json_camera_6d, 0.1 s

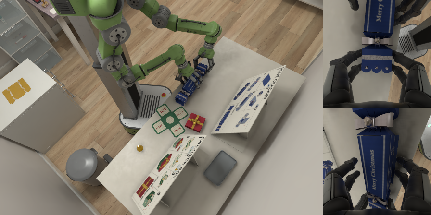R 189 -150 1332, 44 59 68, -71 -24 67, 90, tips 18 -53 148, 18 53 148, -18 53 148, -18 -53 147. L 257 -248 1379, -13 75 65, -86 -41 31, 57, tips 19 36 146, 18 -37 146, -18 -37 146, -18 36 146. Base. Camera 1183, -9 -44 -90
{"right": {"position": [0.189, -0.150, 1.332], "rotation": [-0.555, 0.771, -0.314, -0.706, -0.237, 0.667], "gripper": 0.090, "thumb": [0.018, -0.053, 0.148], "index": [0.018, 0.053, 0.148], "middle": [-0.018, 0.053, 0.148], "ring": [-0.018, -0.053, 0.147]}, "left": {"position": [0.257, -0.248, 1.379], "rotation": [-0.497, 0.516, -0.698, -0.857, -0.414, 0.305], "gripper": 0.057, "thumb": [0.019, 0.036, 0.146], "index": [0.018, -0.037, 0.146], "middle": [-0.018, -0.037, 0.146], "ring": [-0.018, 0.036, 0.146]}, "base": [0.000, 0.000, 0.000]}

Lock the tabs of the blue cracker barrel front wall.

{"right": {"position": [0.188, -0.153, 1.328], "rotation": [-0.555, 0.770, -0.315, -0.745, -0.291, 0.600], "gripper": 0.095, "thumb": [0.018, -0.054, 0.147], "index": [0.018, 0.059, 0.147], "middle": [-0.018, 0.059, 0.147], "ring": [-0.018, -0.053, 0.146]}, "left": {"position": [0.257, -0.249, 1.378], "rotation": [-0.497, 0.515, -0.698, -0.858, -0.413, 0.306], "gripper": 0.066, "thumb": [0.019, 0.042, 0.146], "index": [0.018, -0.043, 0.146], "middle": [-0.018, -0.042, 0.146], "ring": [-0.018, 0.042, 0.146]}, "base": [0.000, 0.000, 0.000]}
